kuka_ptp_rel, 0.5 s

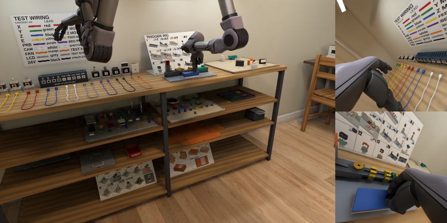R joints -28 3 113 -27 -62 56, 300 -353 906, 0 1 -100, 69 -72 -1, 12, tips 15 33 124, 22 60 126, 5 60 125, -12 41 61, -27 39 55. L joints 10 16 130 155 106 -143, 472 334 1141, 12 23 -97, -62 -74 -25, 96, tips 15 12 123, 26 -105 124, 5 -106 125, -16 -106 122, -40 -102 103. Torso joints 701. Base. Camera -772 635 1236, 75 -53 -39, -59 -80 -5

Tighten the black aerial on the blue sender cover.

R: PTP_REL {A1 13.60, A2 -6.05, A3 -10.85, A4 -11.32, A5 -28.89, A6 37.61}
R: GRIP(0.0)
L: PTP_REL {A1 0.04, A2 0.08, A3 -0.02, A4 0.06, A5 0.02, A6 0.03}
